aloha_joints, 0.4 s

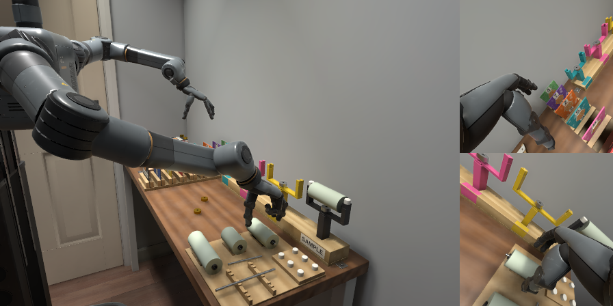R joints 35 65 -60 93 45 -36 40, 627 -306 68, 0 0 -100, 98 19 0, 75, tips 16 1 124, 28 92 124, 6 92 124, -13 40 67. L joints 61 94 -68 106 -99 44 -152, 560 291 252, 0 0 -100, -99 12 0, 96, tips 17 13 122, 29 -106 123, 6 -107 125, -18 -107 121. Torso joints 735. Base. Camera 325 -980 476, 28 92 -29, 96 -28 2
[1.064, 1.641, -1.180, 1.856, -1.729, 0.765, -2.656, 1.00, 0.017, 0.013, 0.122, 0.029, -0.106, 0.123, 0.006, -0.107, 0.125, -0.018, -0.107, 0.121, 0.612, 1.139, -1.041, 1.632, 0.780, -0.628, 0.707, 0.78, 0.016, 0.001, 0.124, 0.028, 0.092, 0.124, 0.006, 0.092, 0.124, -0.013, 0.040, 0.067, 0.735, 0.000, 0.000, 0.000]

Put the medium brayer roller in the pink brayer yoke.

[1.065, 1.641, -1.180, 1.856, -1.729, 0.765, -2.656, 1.00, 0.017, 0.013, 0.122, 0.029, -0.106, 0.123, 0.006, -0.107, 0.125, -0.018, -0.107, 0.121, 0.603, 1.111, -1.049, 1.597, 0.766, -0.606, 0.696, 0.68, 0.016, 0.006, 0.123, 0.027, 0.086, 0.124, 0.006, 0.087, 0.124, -0.013, 0.040, 0.067, 0.735, 0.000, 0.000, 0.000]
